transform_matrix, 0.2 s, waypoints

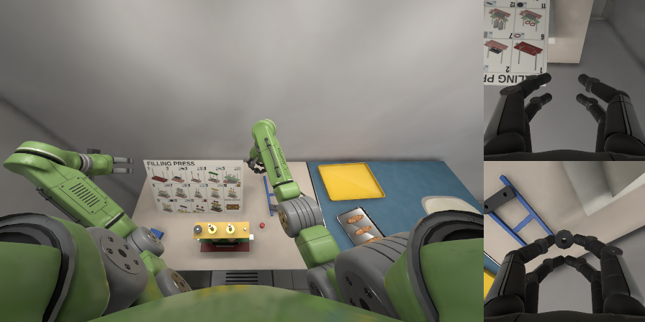R 534 -83 996, -1 0 -100, 50 87 -1, 25, tips 18 -20 146, 18 20 146, -18 7 142, -18 -7 142. L 447 462 1148, 49 0 -87, 0 100 0, 41, tips 18 29 147, 18 -29 147, -18 -29 146, -18 29 146. Base. Camera 119 4 1675, 55 -1 -83, -1 -100 0
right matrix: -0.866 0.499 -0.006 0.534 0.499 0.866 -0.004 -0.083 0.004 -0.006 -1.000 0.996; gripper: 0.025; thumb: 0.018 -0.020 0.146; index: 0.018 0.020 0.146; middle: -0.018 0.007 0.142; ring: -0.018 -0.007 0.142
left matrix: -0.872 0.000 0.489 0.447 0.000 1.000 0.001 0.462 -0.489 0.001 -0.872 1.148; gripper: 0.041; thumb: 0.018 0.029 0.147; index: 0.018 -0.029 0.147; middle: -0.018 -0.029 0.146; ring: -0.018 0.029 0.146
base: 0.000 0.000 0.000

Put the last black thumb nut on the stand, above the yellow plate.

right matrix: -0.866 0.500 0.001 0.527 0.500 0.866 -0.002 -0.084 -0.002 -0.001 -1.000 0.999; gripper: 0.010; thumb: 0.018 -0.009 0.142; index: 0.018 0.004 0.141; middle: -0.018 0.004 0.141; ring: -0.018 -0.004 0.141
left matrix: -0.868 -0.001 0.496 0.439 0.001 1.000 0.003 0.461 -0.496 0.003 -0.868 1.152; gripper: 0.042; thumb: 0.018 0.028 0.147; index: 0.018 -0.028 0.147; middle: -0.018 -0.028 0.146; ring: -0.018 0.028 0.146
base: -0.040 -0.010 0.000
